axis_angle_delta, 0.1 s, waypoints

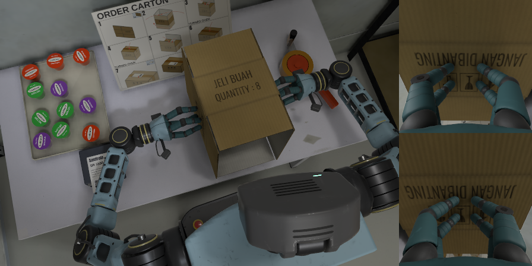R 405 -203 182, 3 100 0, 9 0 100, 20, tips 19 -18 131, 19 17 131, -19 17 131, -19 -19 131. L 411 33 181, -2 -100 0, -9 0 -100, 39, tips 19 28 131, 19 -28 131, -19 -28 131, -19 28 131. Base. Camera 96 128 1250, 24 -8 -97, -33 -94 0

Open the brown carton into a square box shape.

right position: 0.0 0.9 2.8; rotation: 0.04 1.00 0.00 11.7; gripper: 2.1; thumb: 0.0 0.0 0.0; index: 0.0 0.1 0.1; middle: 0.0 0.3 0.1; ring: 0.0 0.0 0.0
left position: 0.0 0.0 2.8; rotation: 0.02 1.00 -0.02 11.7; gripper: 4.1; thumb: 0.0 0.0 0.0; index: 0.0 0.0 0.0; middle: 0.0 0.0 0.0; ring: 0.0 0.1 0.0
base: 0.0 -0.1 0.0
